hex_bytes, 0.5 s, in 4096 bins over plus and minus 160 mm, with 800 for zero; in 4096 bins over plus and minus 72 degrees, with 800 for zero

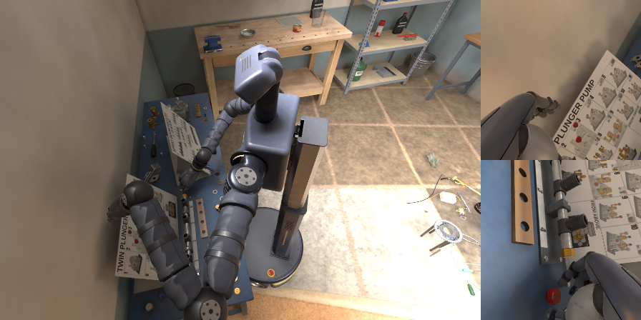R -317 1033 673, -35 91 20, -51 0 -86, 20, tips 15 22 124, 15 71 125, 6 43 74, -10 40 66, -22 39 60. L -368 684 339, 0 100 0, 96 0 -27, 96, tips 15 12 123, 21 -106 124, 4 -106 125, -13 -107 122, -28 -104 102. Base. Camera 1860, -3 77 63, 100 4 0

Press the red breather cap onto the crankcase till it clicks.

826805861800800800CB7800800800800800800800800800800800800800800800800800800800800800000800800800800800800800800800800800800800800800800800800
